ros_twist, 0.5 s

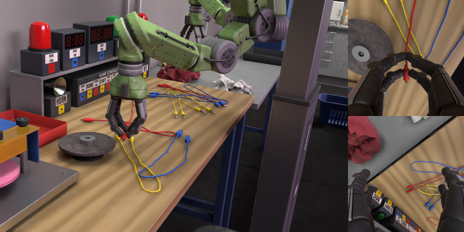R 441 -397 190, -1 0 -100, -87 50 0, 126, tips 18 -74 147, 18 74 147, -18 74 147, -18 -74 147. L 225 507 90, 1 -1 -100, -96 -28 0, 0, tips 19 5 147, 18 -6 147, -18 -11 146, -18 12 146. Base. Camera -270 1323 461, 39 -86 -32, -90 -43 9

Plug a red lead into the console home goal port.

right_twist: {linear: {x: 0.000, y: 0.000, z: 0.000}, angular: {x: 0.00, y: 0.00, z: 0.00}}
right_gripper: {position: 0.126}
right_thumb: {thumb_x: 0.000, thumb_y: 0.000, thumb_z: 0.000}
right_index: {index_x: 0.000, index_y: 0.000, index_z: 0.000}
right_middle: {middle_x: 0.000, middle_y: 0.000, middle_z: 0.000}
right_ring: {ring_x: 0.000, ring_y: 0.000, ring_z: 0.000}
left_twist: {linear: {x: 0.000, y: 0.000, z: 0.000}, angular: {x: 0.00, y: 0.00, z: 0.00}}
left_gripper: {position: 0.000}
left_thumb: {thumb_x: 0.000, thumb_y: 0.000, thumb_z: 0.000}
left_index: {index_x: 0.000, index_y: 0.000, index_z: 0.000}
left_middle: {middle_x: 0.000, middle_y: 0.000, middle_z: 0.000}
left_ring: {ring_x: 0.000, ring_y: 0.000, ring_z: 0.000}
cmd_vel: {linear: {x: -0.001, y: 0.016}, angular: {z: 0.151}}
